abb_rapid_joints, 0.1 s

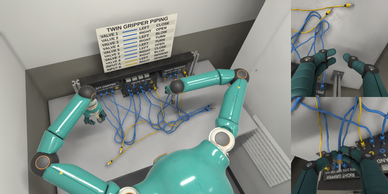R joints 118 86 -84 131 74 -93 18, 482 -300 149, 41 -33 -85, 61 79 -2, 6, tips 0 -12 145, 12 10 147, -12 12 147. L joints 123 67 -77 99 108 -96 -30, 504 175 202, 1 1 -100, 0 100 1, 15, tips 0 17 146, 12 -16 146, -12 -15 147. Torso joints 405. Base. Camera -43 247 1128, 48 -32 -82, -53 -85 2
T_ROB_R: MoveAbsJ [118.1,85.8,-84.0,130.8,74.3,-92.9,18.3], vmax, fine, tool0;
T_ROB_R: g_MoveTo 6.4;
T_ROB_R: Set_thumb [0.0,-12.3,145.3];
T_ROB_R: Set_index [11.5,10.1,146.7];
T_ROB_R: Set_middle [-11.5,12.2,146.7];
T_ROB_L: MoveAbsJ [123.2,67.5,-76.9,98.6,108.1,-96.2,-30.3], vmax, fine, tool0;
T_ROB_L: g_MoveTo 15.2;
T_ROB_L: Set_thumb [0.0,16.7,145.9];
T_ROB_L: Set_index [11.5,-16.0,146.3];
T_ROB_L: Set_middle [-11.5,-15.3,146.7];
Set_torso [405.2];
Set_base [0.0,0.0,0.0];

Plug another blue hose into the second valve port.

T_ROB_R: MoveAbsJ [119.8,81.3,-85.2,128.1,73.3,-86.9,9.5], vmax, fine, tool0;
T_ROB_R: g_MoveTo 0.0;
T_ROB_R: Set_thumb [0.0,2.0,139.0];
T_ROB_R: Set_index [11.5,-1.2,142.1];
T_ROB_R: Set_middle [-11.5,0.3,142.1];
T_ROB_L: Set_thumb [0.0,17.5,145.7];
T_ROB_L: Set_index [11.5,-16.7,146.5];
T_ROB_L: Set_middle [-11.5,-15.2,146.7];
